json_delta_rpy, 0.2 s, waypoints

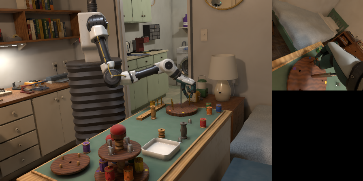R 501 -359 90, 10 1 -100, 97 -22 9, 0, tips 15 37 124, 16 54 126, 6 44 70, -9 40 62, -21 39 56. Base. Camera 17 -1673 479, 13 96 -24, 99 -15 -7

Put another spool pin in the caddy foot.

{"arm": {"position": {"x": 0.5, "y": -1.1, "z": -2.6}, "rotation": {"roll": 0.2, "pitch": -0.6, "yaw": 0.0}, "thumb": {"thumb_x": 0.2, "thumb_y": 3.0, "thumb_z": -0.9}, "index": {"index_x": 0.9, "index_y": -3.1, "index_z": -0.9}, "middle": {"middle_x": 0.0, "middle_y": 0.0, "middle_z": -0.1}, "ring": {"ring_x": -0.1, "ring_y": 0.1, "ring_z": -0.3}, "little": {"little_x": 0.2, "little_y": 0.0, "little_z": 0.0}}, "base": {"forward": 0.0, "left": 0.1, "turn_left": 0.0}}
